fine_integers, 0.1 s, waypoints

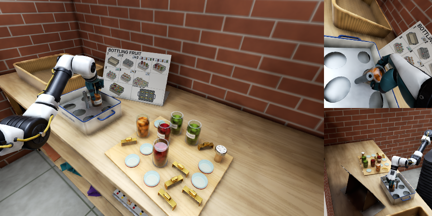R 700 -185 98, 1 0 -100, 95 30 1, 48, tips 15 16 124, 23 78 125, 7 79 125, -10 43 56, -22 42 51. Base. Camera 15 -603 525, 82 7 -56, 11 -99 4
70000,-18461,9759,18548,25247,21,4775,1505,1604,12422,2342,7832,12520,661,7926,12507,-982,4294,5578,-2184,4193,5064,0,0,0

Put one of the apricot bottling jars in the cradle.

70017,-18488,9892,18598,25259,98,3311,1729,3928,11996,2259,6631,12330,671,6732,12207,-993,4318,5564,-2120,4111,5103,0,1,1
